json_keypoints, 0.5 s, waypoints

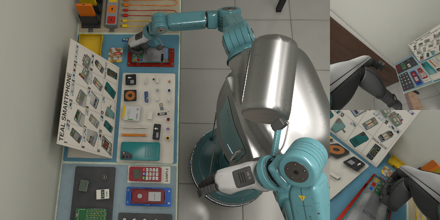R 375 -507 849, 4 11 -99, 96 -27 1, 0, tips 18 40 106, 19 50 107, 7 43 68. L 255 199 1483, 0 0 -100, -100 0 0, 96, tips 15 12 123, 21 -106 124, 4 -106 125. Base. Camera 387 268 2296, -4 -32 -95, -97 24 -4
{"right": {"points": [370.0, -520.4, 968.4, 364.9, -504.1, 849.2, 384.2, -509.5, 849.4], "thumb": [17.5, 39.5, 105.5], "index": [19.4, 50.4, 106.8], "middle": [6.7, 43.3, 68.4]}, "left": {"points": [255.2, 199.6, 1603.3, 197.2, 199.3, 1483.4, 313.2, 199.3, 1483.3], "thumb": [15.2, 12.0, 123.1], "index": [21.2, -105.7, 124.2], "middle": [4.1, -106.2, 125.3]}, "base": [0.0, 0.0, 0.000]}

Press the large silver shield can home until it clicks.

{"right": {"points": [369.7, -520.4, 959.3, 363.7, -503.9, 840.2, 382.9, -509.3, 840.1], "thumb": [18.5, 46.0, 102.9], "index": [20.4, 45.1, 104.4], "middle": [6.8, 44.1, 63.5]}, "left": {"points": [255.9, 198.7, 1603.2, 197.7, 198.4, 1483.3, 313.7, 198.4, 1483.1]}}
